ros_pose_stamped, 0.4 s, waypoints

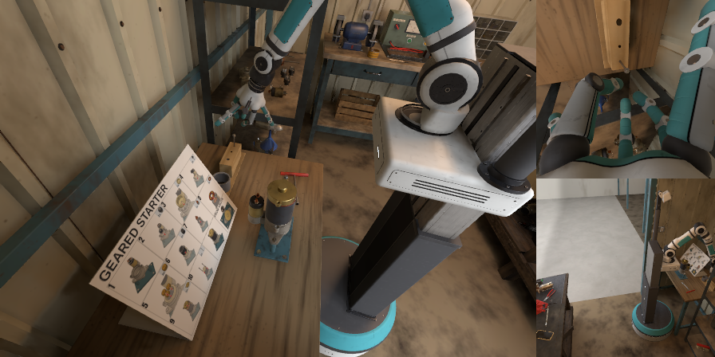R 607 -119 997, 35 -8 -93, 61 -74 29, 24, tips 0 -20 146, 113 -36 129, 12 16 146, -12 16 147, -113 -37 129. Camera 325 665 1498, 14 -70 -70, -96 -27 8
pose: {position: {x: 0.6068, y: -0.1188, z: 0.9974}, orientation: {x: 0.920, y: 0.349, z: 0.151, w: 0.098}}
gripper: {position: 0.0237}
thumb: {thumb_x: 0.0000, thumb_y: -0.0197, thumb_z: 0.1465}
index: {index_x: 0.1129, index_y: -0.0364, index_z: 0.1292}
middle: {middle_x: 0.0117, middle_y: 0.0163, middle_z: 0.1465}
ring: {ring_x: -0.0116, ring_y: 0.0160, ring_z: 0.1468}
little: {little_x: -0.1130, little_y: -0.0370, little_z: 0.1289}

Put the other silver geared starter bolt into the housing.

pose: {position: {x: 0.6442, y: -0.1273, z: 0.9344}, orientation: {x: 0.864, y: 0.504, z: 0.004, w: 0.005}}
gripper: {position: 0.0239}
thumb: {thumb_x: 0.0000, thumb_y: -0.0203, thumb_z: 0.1466}
index: {index_x: 0.1127, index_y: -0.0365, index_z: 0.1295}
middle: {middle_x: 0.0117, middle_y: 0.0164, middle_z: 0.1464}
ring: {ring_x: -0.0123, ring_y: 0.0162, ring_z: 0.1472}
little: {little_x: -0.1132, little_y: -0.0371, little_z: 0.1292}
